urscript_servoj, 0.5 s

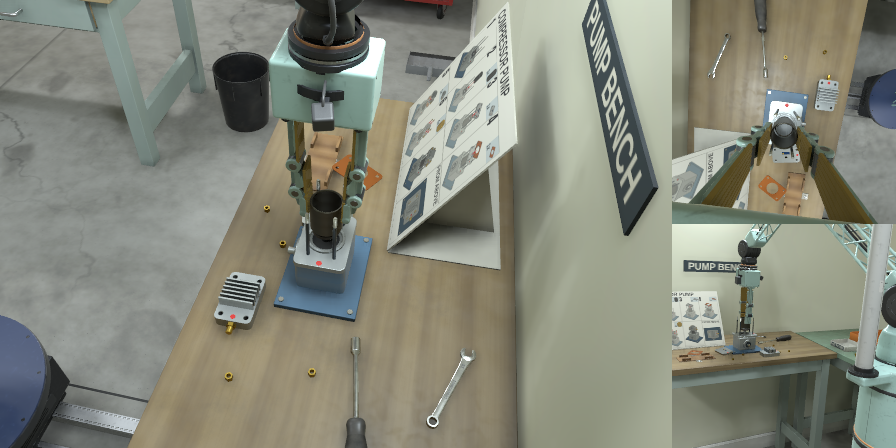R joints -11 49 83 1 48 -79, 912 170 169, 0 1 -100, -100 0 0, 48. Torso joints 164. Base. Camera 1027 -374 725, -12 67 -74, 98 20 2
servoj([-0.1876, 0.8498, 1.4519, 0.0091, 0.8392, -1.3857])
rq_move(186)
set_torso([0.164])
set_base([0.000, 0.000, 0.0000])

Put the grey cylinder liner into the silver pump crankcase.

servoj([-0.1877, 0.8597, 1.4570, 0.0089, 0.8235, -1.3855])
rq_move(200)
set_base([0.000, 0.000, 0.0001])
